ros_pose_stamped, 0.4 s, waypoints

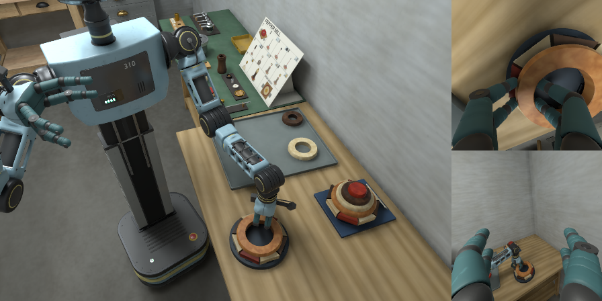R 398 -154 607, 65 76 -7, 75 -65 -11, 112, tips 19 -66 131, 19 66 131, -19 66 131, -19 -66 131. L 543 239 59, -3 2 -100, 63 -77 -3, 25, tips 18 21 130, 19 -20 131, -19 -21 130, -19 19 130. Base. Camera 957 -162 984, -59 36 -72, 54 84 -2
right_pose: {position: {x: 0.3981, y: -0.1538, z: 0.6067}, orientation: {x: -0.681, y: -0.268, z: -0.602, w: 0.318}}
right_gripper: {position: 0.1117}
right_thumb: {thumb_x: 0.0186, thumb_y: -0.0658, thumb_z: 0.1312}
right_index: {index_x: 0.0186, index_y: 0.0657, index_z: 0.1312}
right_middle: {middle_x: -0.0186, middle_y: 0.0657, middle_z: 0.1312}
right_ring: {ring_x: -0.0186, ring_y: -0.0657, ring_z: 0.1312}
left_pose: {position: {x: 0.5426, y: 0.2389, z: 0.0590}, orientation: {x: -0.941, y: -0.337, z: 0.010, w: 0.015}}
left_gripper: {position: 0.0247}
left_thumb: {thumb_x: 0.0181, thumb_y: 0.0206, thumb_z: 0.1300}
left_index: {index_x: 0.0186, index_y: -0.0203, index_z: 0.1308}
left_middle: {middle_x: -0.0186, middle_y: -0.0207, middle_z: 0.1301}
left_ring: {ring_x: -0.0186, ring_y: 0.0192, ring_z: 0.1304}
base: {forward: 0.0000, left: 0.0000, turn_left: 0.000}

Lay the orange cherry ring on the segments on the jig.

right_pose: {position: {x: 0.3976, y: -0.1536, z: 0.6069}, orientation: {x: -0.681, y: -0.268, z: -0.603, w: 0.318}}
left_pose: {position: {x: 0.5407, y: 0.2408, z: 0.0546}, orientation: {x: -0.941, y: -0.338, z: 0.006, w: 0.001}}
left_gripper: {position: 0.0264}
left_thumb: {thumb_x: 0.0180, thumb_y: 0.0228, thumb_z: 0.1300}
left_index: {index_x: 0.0186, index_y: -0.0225, index_z: 0.1308}
left_middle: {middle_x: -0.0186, middle_y: -0.0229, middle_z: 0.1302}
left_ring: {ring_x: -0.0186, ring_y: 0.0214, ring_z: 0.1305}
base: {forward: 0.0002, left: -0.0001, turn_left: 0.000}
